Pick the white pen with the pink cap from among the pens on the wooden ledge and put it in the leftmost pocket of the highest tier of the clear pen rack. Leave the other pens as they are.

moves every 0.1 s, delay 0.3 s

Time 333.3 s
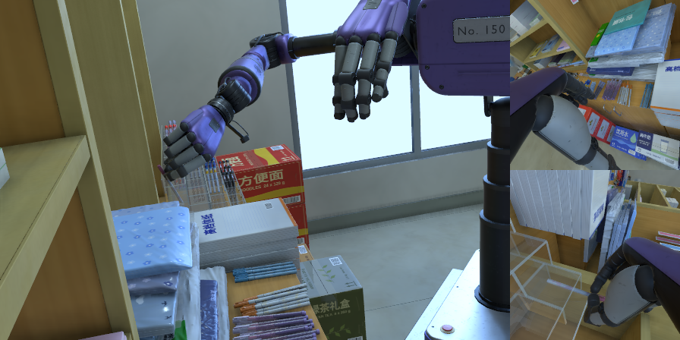C519 R423624631414549487515500401000t528567697i532594698m511579609r482575598l461573589e513562790 L557568554500600500559500581168t526519716i537318718m507317719r478316713l451319680e687518530

Rt500510495i501490495
Rt500508496i501492496
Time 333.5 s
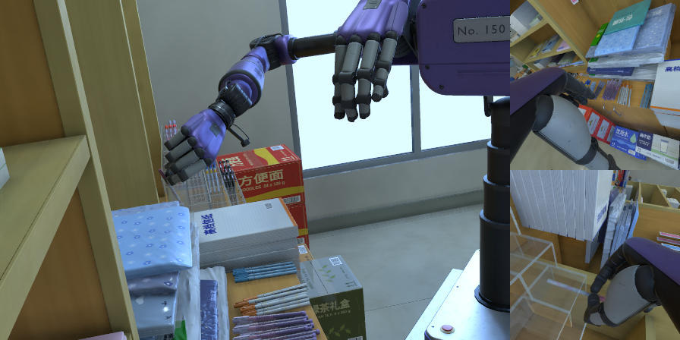C519 R423628631414550487515500401000t528567697i532594698m511579609r482575598l461573589e513563790 L557568554500600500559500581168t526519716i537318718m507317719r478316713l451319680e687518530

hold
hold
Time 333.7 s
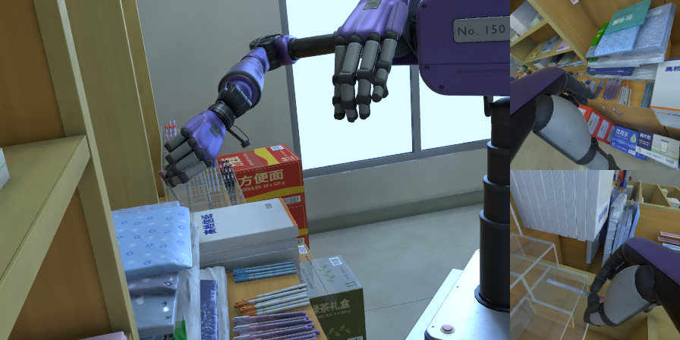C519 R423628631414550487515500401000t527567697i532594698m511579609r482575598l461573589e513563790 L557568554500600500559500581168t526519716i537318718m507317719r478316713l451319680e687518530

hold
R501499502t501504498i501496498
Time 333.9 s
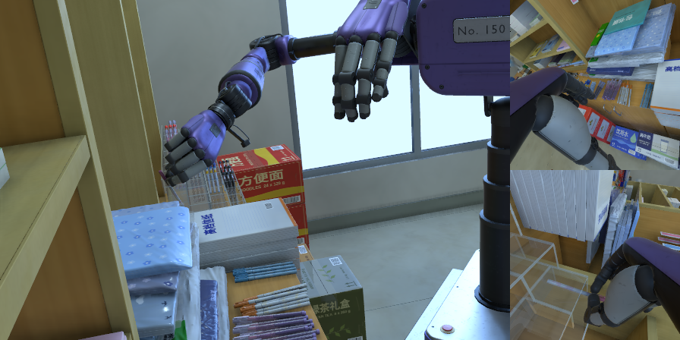C519 R423627631414550487515500401000t527567696i532594698m511579609r482575598l461573589e513563790 L557568554500600500559500581168t526519716i537318718m507317719r478316713l451319680e687518531

Rt500501500i500499500l500500501
Rt500499500i500501500l500500501
Rt500497500i500503500l501500500
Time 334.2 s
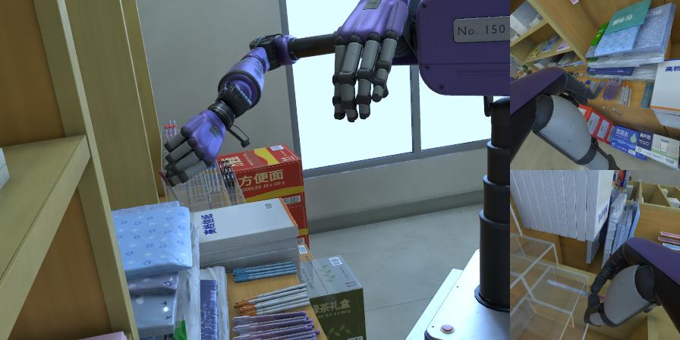C519 R423627631414550487515500401000t527567696i532594699m511579609r482575598l461573589e513563790 L557568554500600500559500581168t526519716i537318718m507317719r478316713l451319680e687518531

Rt500495500i499505500l501500500
Rt501490500i499511500m500498507r500497506l502497504
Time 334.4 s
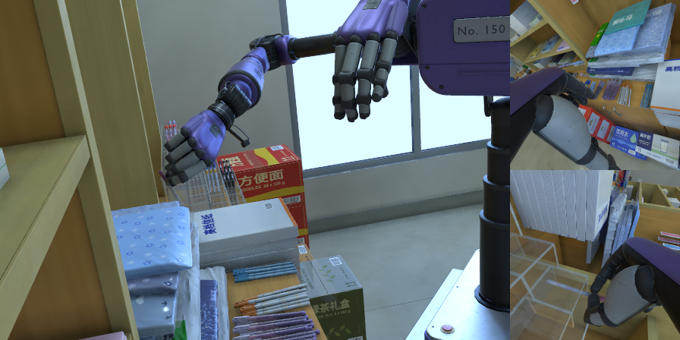C519 R423628631414550487515500401000t527567696i532595699m511579609r482575598l461573589e513563790 L557568554500600500559500581168t526519716i537318718m507317719r478316713l451319680e687518531

Rt501488500i498514499m500499510r500498506l502496506
Rm500499510r500497512l501497509
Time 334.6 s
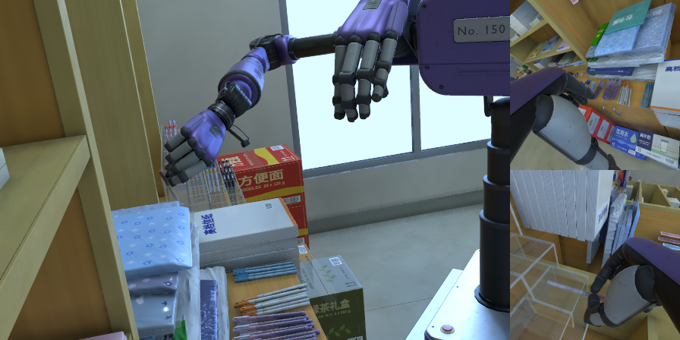C519 R423628631414550487515500401000t527565696i532596699m511579609r482575598l461573589e513563790 L557568554500600500559500581168t526519716i537318718m507317719r478316713l451319680e687518531

Rt501496500m499500511l501499505
Rt501499499m499499508r500500506l501500503
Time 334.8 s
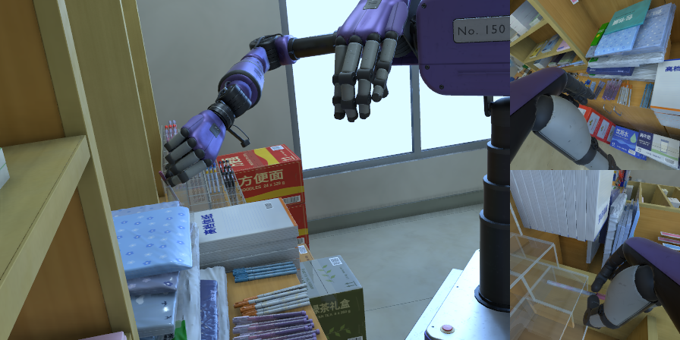C519 R423628631414550487515500401006t528559696i531603698m511578613r483573601l462571591e513563790 L557568554500600500559500581168t526519716i537318718m507317719r478316713l451319680e687518531

Rm500498507r500500504l501500503
Rm500500504r500500504
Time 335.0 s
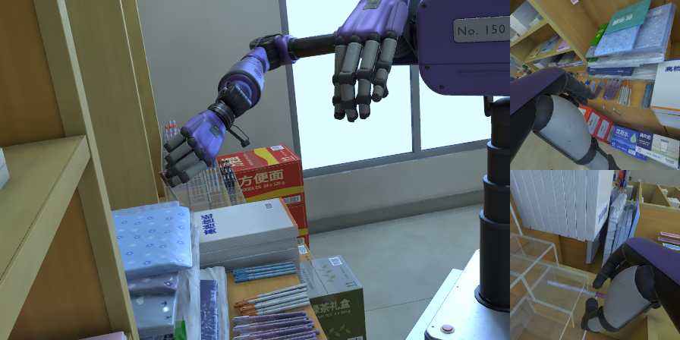C519 R423628631414550487515500401015t528553696i530611698m511577620r483572608l462569597e513563790 L557568554500600500559500581168t526519716i537318718m507317719r478316713l451319680e687518531

R503497502l501500503
R508494503m500501502r500499502l501500503
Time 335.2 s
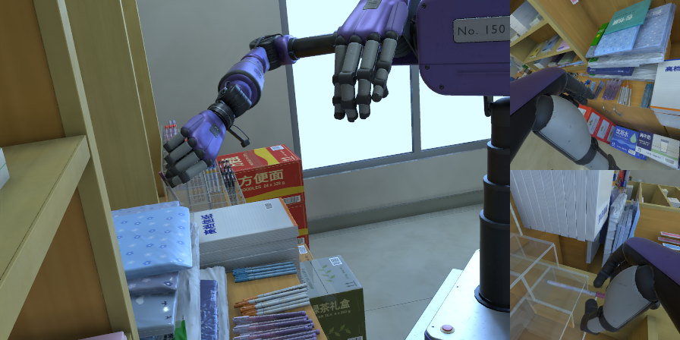C519 R423628631414550487515500401016t529552696i529612698m511576626r483572611l462569598e513563790 L557568554500600500559500581168t526519716i537318718m507317719r478316713l451319680e687518531

R514490504l500500503
R520486505r500499501l500500502
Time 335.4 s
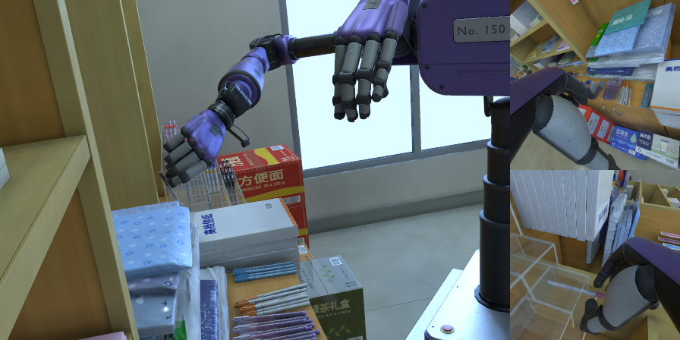C519 R423627631414550487515500401016t529552695i529612698m511576629r483571614l462569601e513563790 L557568554500600500559500581168t526519716i537318718m507317719r478316713l451319680e687518530

R524482508500500500500
R528480513
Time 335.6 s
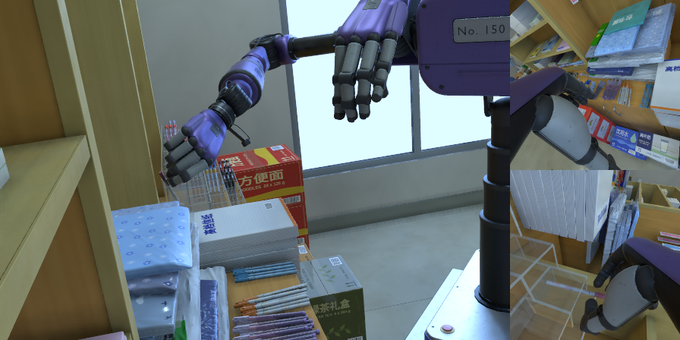C519 R425626632414550487515500401016t529552695i529612698m511576629r483571615l463568603e513561791 L557568554500600500559500581168t526519716i537318718m507317719r478316713l451319680e687518531

R531478518
R532477522
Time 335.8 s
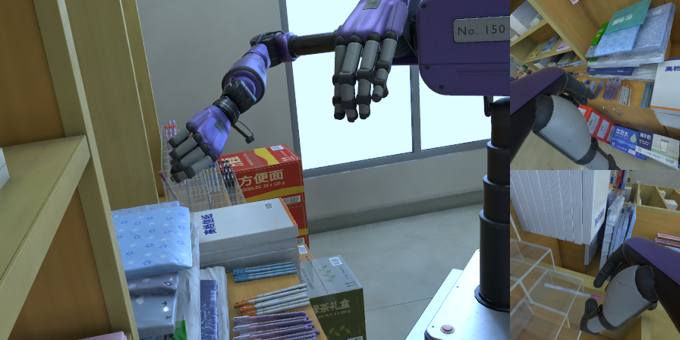C519 R429624632414550487515500401016t529552695i529612698m511576630r483571615l462568604e514559792 L557568554500600500559500581168t526519716i537318718m507317719r478316713l451319680e687518531

R531477523
R528480522e508489509
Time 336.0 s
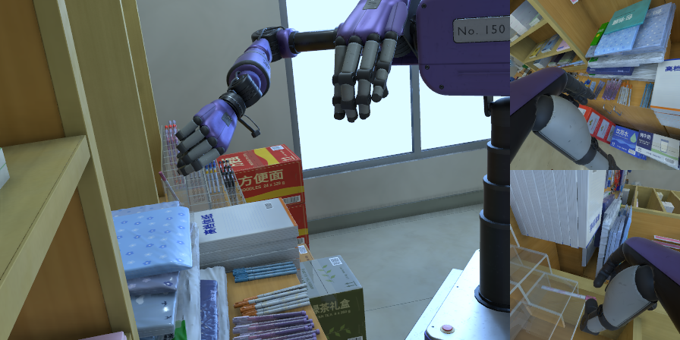C519 R434620634414550486515500401016t529552695i529612698m511576630r483570616l462568604e516554796 L557568554500600500559500580168t526519716i537318718m507317719r478316713l451319680e687518531

R523483519e506495508
R519486516
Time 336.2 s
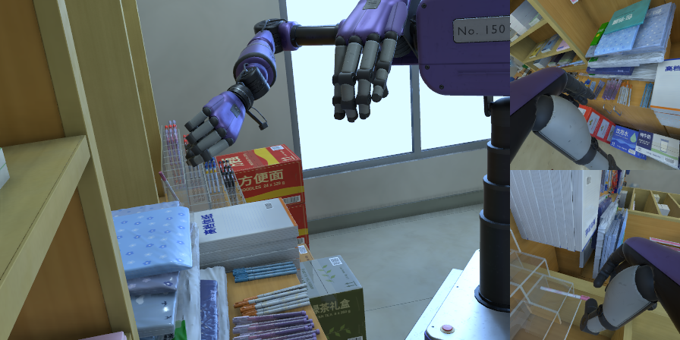C519 R443614640414550486516499401016t529552695i529612698m511576630r483570616l462568604e522543803 L557568554500600500559500580168t526519716i537318718m507317719r478316713l451319680e686518531

R513490512
R506495506
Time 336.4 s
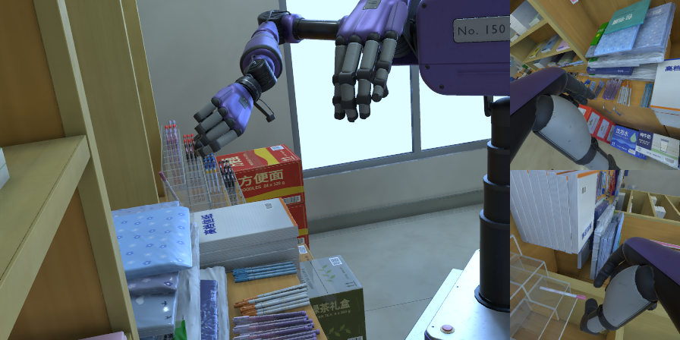C519 R449610645414550486516499401016t529552695i529612698m511576630r483570616l462568604e526538807 L557568554500600500559500581168t526519716i537318718m507317719r478316713l451319680e687518531

hold
hold
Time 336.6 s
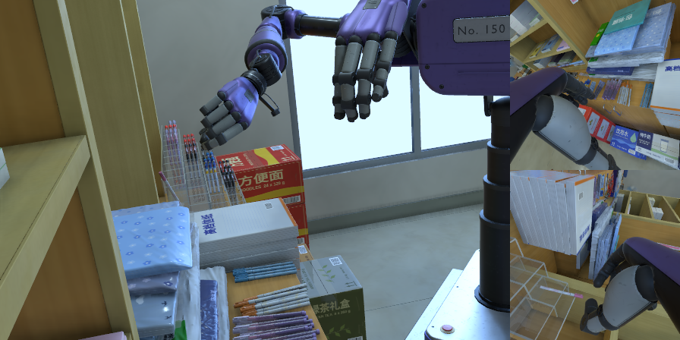C519 R453607648414550486516499401016t529552695i529612698m511576630r483570616l462568604e528535810 L557568554500600500559500581168t526519716i537318718m507317719r478316713l451319680e687518531

hold
hold
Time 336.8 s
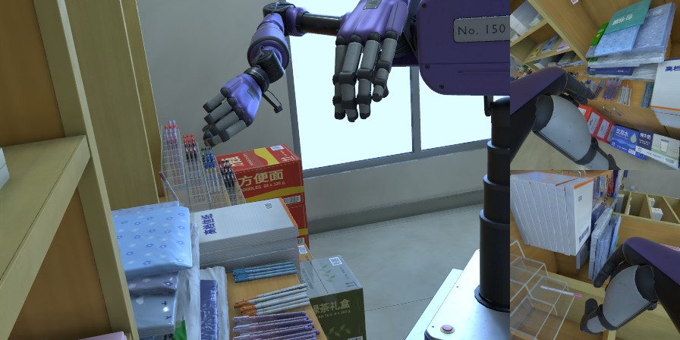C519 R454606648414550486516499401016t529552695i529612698m511576630r483570616l462568604e528535810 L557568554500600500559500581168t526519716i537318718m507317719r478316713l451319680e687518531

hold
hold
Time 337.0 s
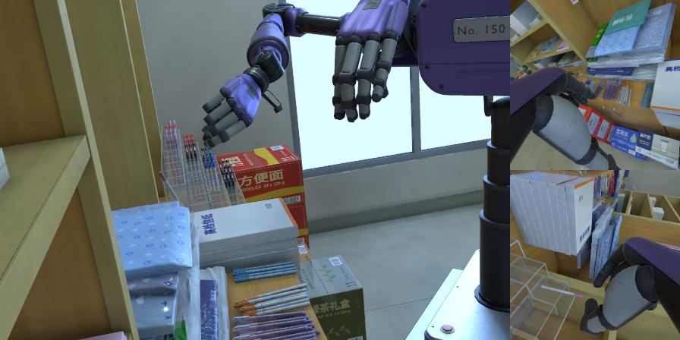C519 R453606648415550487515500401016t529552695i529612698m511576630r483570616l462568604e528535809 L557568554500600500559500581168t526519716i537318718m507317719r478316713l451319680e687518530

hold
hold
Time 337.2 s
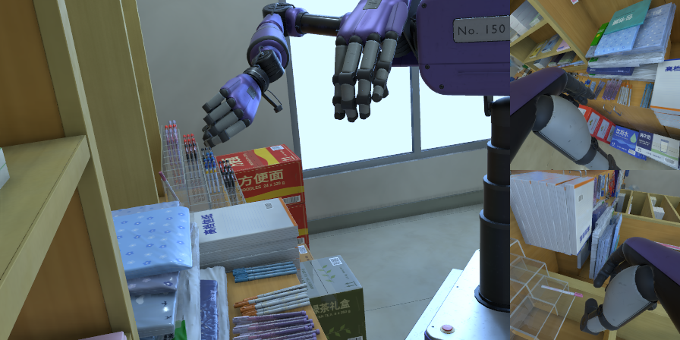C519 R453606648415550487515500401016t529552695i529612698m511576630r483570616l462568604e528535809 L557568554500600500559500581168t526519716i537318718m507317719r478316713l451319680e687518530

hold
hold
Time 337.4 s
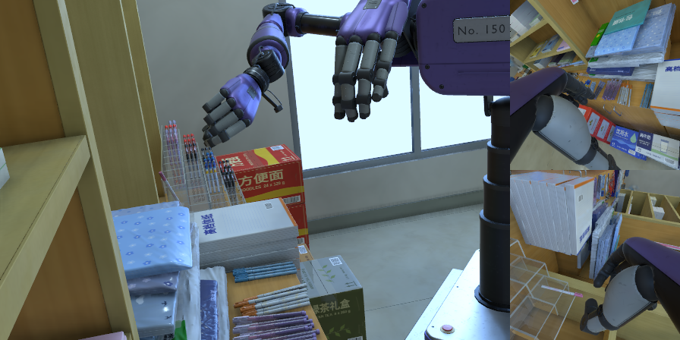C519 R453606648415550487515500401016t529552695i529612698m511576630r483570616l462568604e528535809 L557568554500600500559500581168t526519716i537318718m507317719r478316713l451319680e687518530

hold
hold
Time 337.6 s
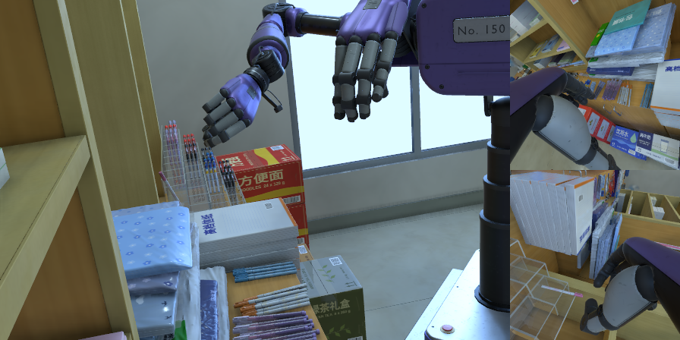C519 R453606648415550487515500401016t529552695i529612698m511576630r483570616l462568604e528535809 L557568554500600500559500581168t526519716i537318718m507317719r478316713l451319680e687518530

hold
hold
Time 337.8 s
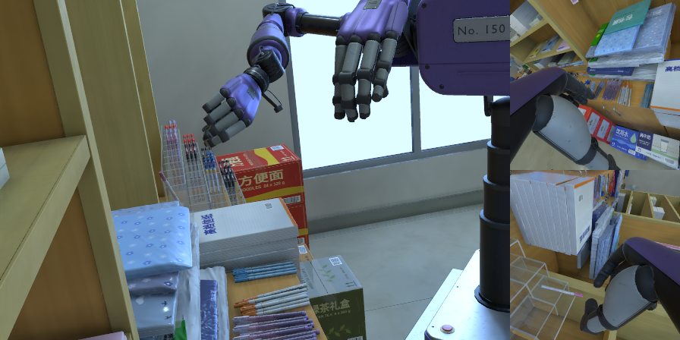C519 R453606648415550487515500401016t529552695i529612698m511576630r483570616l462568604e528535809 L557568554500600500559500581168t526519716i537318718m507317719r478316713l451319680e687518530

hold
hold
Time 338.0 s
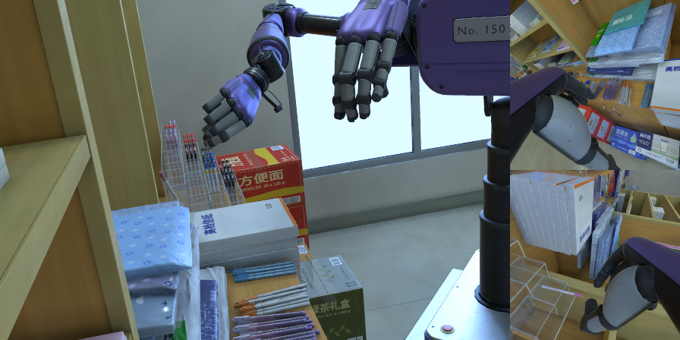C519 R453606648415550487515500401016t529552695i529612698m511576630r483570616l462568604e528535809 L557568554500600500559500581168t526519716i537318718m507317719r478316713l451319680e687518530

done
